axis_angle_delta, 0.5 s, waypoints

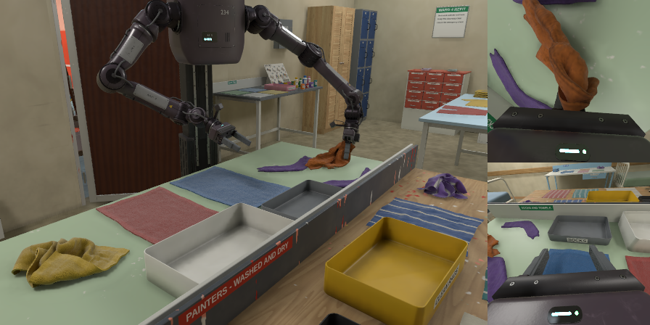R 387 -22 186, 75 51 -42, 56 -83 0, 80. L 346 556 40, 24 -34 -91, -54 73 -41, 8. Base. Camera 1564 -671 562, -83 46 -31, 49 87 0

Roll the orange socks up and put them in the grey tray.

right position: 0.0 0.0 0.0; rotation: 0.97 -0.20 0.15 0.1
left position: 0.1 0.5 0.2; rotation: 0.07 -1.00 0.03 0.4; gripper: 4.8
